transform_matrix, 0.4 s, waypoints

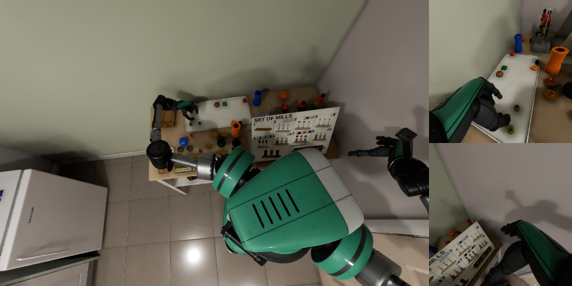R 328 -108 439, 16 52 -84, 87 -47 -13, 96, tips 15 -12 123, 21 106 124, 4 106 125, -13 107 122, -28 104 102. L 226 624 68, -4 -44 -90, -100 8 1, 24, tips 16 -19 125, 15 -74 126, 7 -44 74, -10 -41 66, -21 -39 59. Base. Camera -104 110 1070, 24 28 -93, 59 -80 -9
right matrix: 0.463 0.871 0.162 0.328 0.708 -0.474 0.523 -0.108 0.533 -0.128 -0.837 0.439; gripper: 0.096; thumb: 0.015 -0.012 0.123; index: 0.021 0.106 0.124; middle: 0.004 0.106 0.125; ring: -0.013 0.107 0.122; little: -0.028 0.104 0.102
left matrix: -0.066 -0.997 -0.040 0.226 -0.896 0.077 -0.437 0.624 0.439 0.007 -0.898 0.068; gripper: 0.024; thumb: 0.016 -0.019 0.125; index: 0.015 -0.074 0.126; middle: 0.007 -0.044 0.074; ring: -0.010 -0.041 0.066; little: -0.021 -0.039 0.059
base: 0.000 0.000 0.000

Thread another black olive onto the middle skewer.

right matrix: 0.464 0.871 0.162 0.328 0.708 -0.474 0.523 -0.108 0.532 -0.128 -0.837 0.439
left matrix: -0.057 -0.998 -0.028 0.214 -0.888 0.063 -0.455 0.641 0.455 -0.001 -0.890 0.045; thumb: 0.016 -0.019 0.124; ring: -0.010 -0.041 0.065
